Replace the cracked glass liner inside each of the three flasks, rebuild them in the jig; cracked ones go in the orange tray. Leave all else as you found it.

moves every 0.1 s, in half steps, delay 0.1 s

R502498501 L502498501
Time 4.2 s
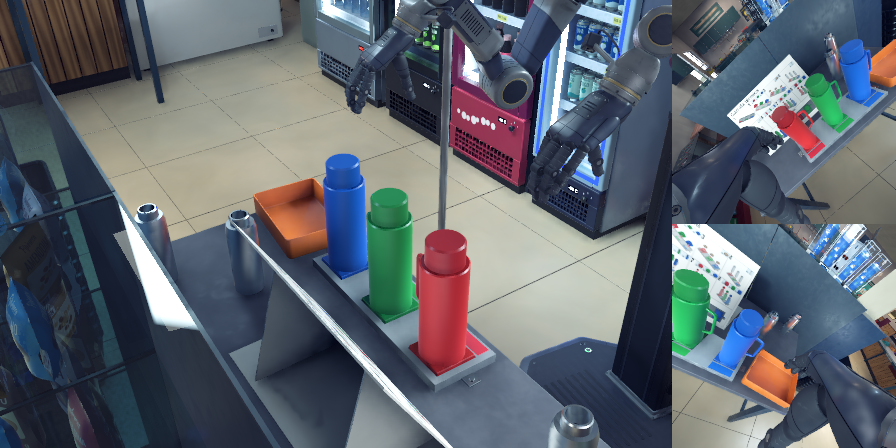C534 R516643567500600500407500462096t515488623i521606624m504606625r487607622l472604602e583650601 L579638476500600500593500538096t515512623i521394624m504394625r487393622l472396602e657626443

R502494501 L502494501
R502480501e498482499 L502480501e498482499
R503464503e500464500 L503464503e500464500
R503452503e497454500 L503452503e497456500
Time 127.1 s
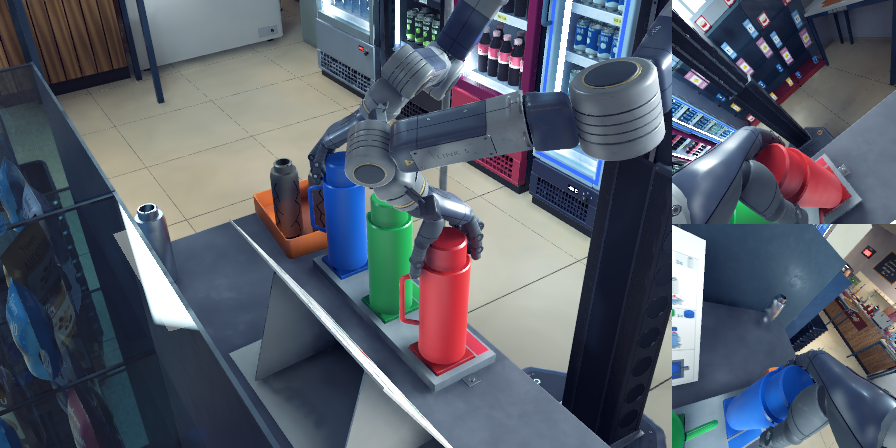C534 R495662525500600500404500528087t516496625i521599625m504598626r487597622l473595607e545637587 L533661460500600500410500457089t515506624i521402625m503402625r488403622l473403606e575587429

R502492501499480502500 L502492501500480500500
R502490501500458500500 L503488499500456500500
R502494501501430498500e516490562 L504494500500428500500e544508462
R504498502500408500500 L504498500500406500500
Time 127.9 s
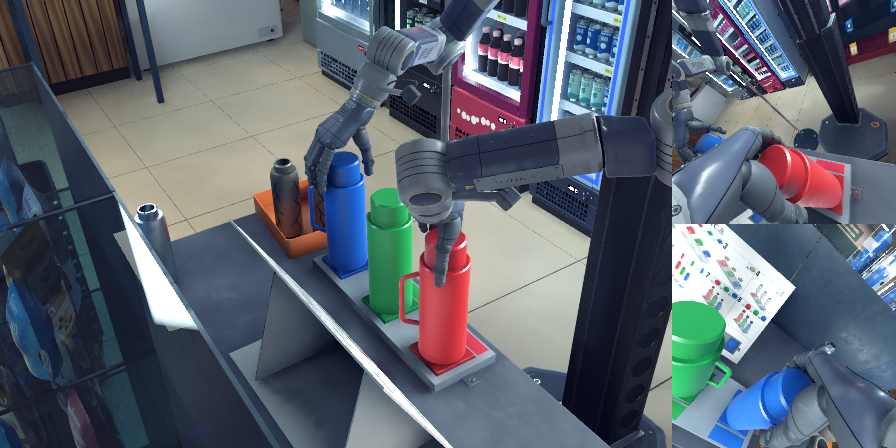C534 R495660524500600501418500442085t516497625i521598625m504598626r488597622l473595607e547629609 L533660459500600500480500402087t515504624i521402625m503402625r488402622l472403606e595591415

R501498503498404499500 L503498499500398500500e587492470
R499496502498412499500 L502498501502406501500
R498496499498428499500 L502498501502424501500e538462483
R501496498498440499500 L502500501500438500500
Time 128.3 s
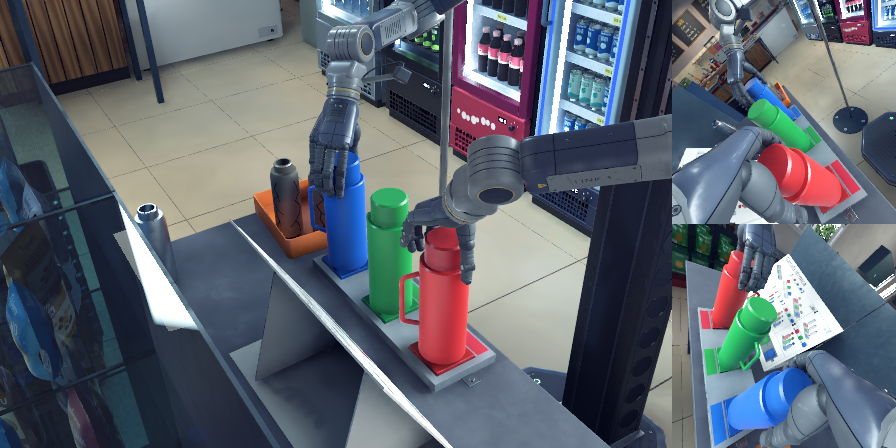C534 R496660525500600501476501403085t516497625i521598625m504598626r488597622l473595607e537614618 L532660459500600500554499416087t515504624i521402625m503402625r488402622l472403606e613590408

R502498501500446500500 L502500501500444500500
R502500501500448500500 L504500502500446500500e504476496
R502500501499448502500 L504498502500446500500e515520501
R502498501499448502500 L504498502502444501500
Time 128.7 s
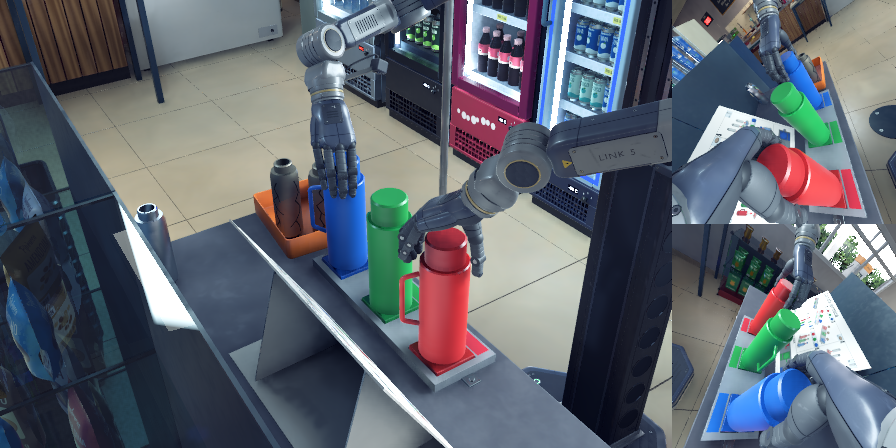C534 R495660525500600500519500402085t516497625i521598625m504598626r488598622l473595607e530610614 L533660459500600499585499447087t515504624i521402625m503402625r488402622l472403606e616581406

R502498501500448500500 L502498501500444500500
R502500501502436501500 L500500500498432499500
R502500501502416501500 L500500500499412502500
R502500501500404500500e443462417 L498498499499398502500e472606551
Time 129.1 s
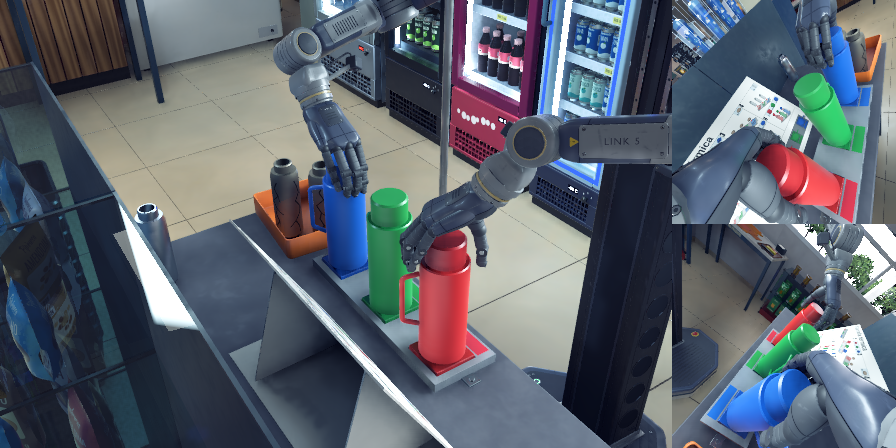C534 R495660525500600500559500419085t516497625i521598625m504598626r488597622l473595607e522607605 L533660460501600500599499490087t515504624i521402625m503402625r488402622l472403606e620595409

R503498499500402500500 L498498499498394499500
R500498500500402500500 L502500501498394499500e419568562
R502500501500402500500i500499500r500499500l500501500 L504502500498394499500t500498500i500501500m501501500r500501500l500501501e410546562
R504502502500418500500t499504500i500494500m500495500r500495500l500494502 L504504502498414499500t500494500i500505500m501505500r500505500l500505502
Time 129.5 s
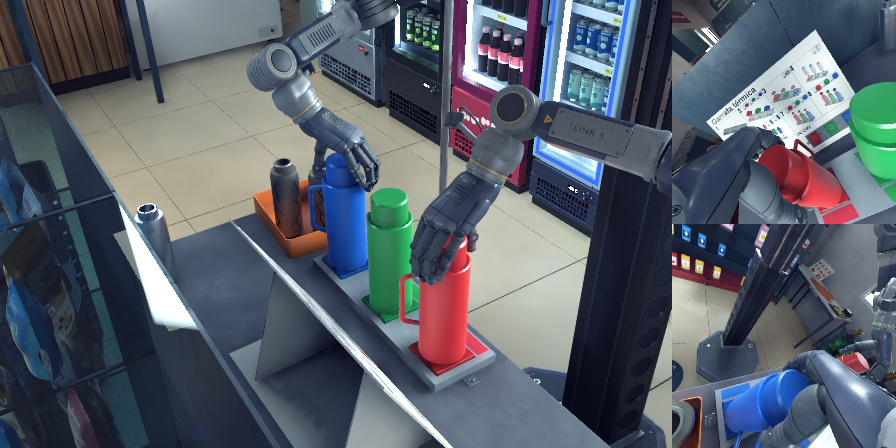C534 R495660525500600500598500481085t516497625i521598625m504598626r488598622l473595607e511599587 L532660460500600501577500563087t515504624i521402625m503402625r488402622l472403606e610615421

R504506502502444501500l500495502 L505508503498442499500t500494500i500505500l500504502
R504506502502470501500t500504500i500495500r500495500l500497501 L505508503498468499500t500494500i500505500m500505500r500505500l500502501
R504502500500488500500t500504500i500495500m500495500r500495500l500494501 Lt500494500i500505500m500505500r500505500l500507501
R503500499t500499500i500494500m500495500r500495500l500495500 Lt500499500i500505500m500505500r500505500l500505501
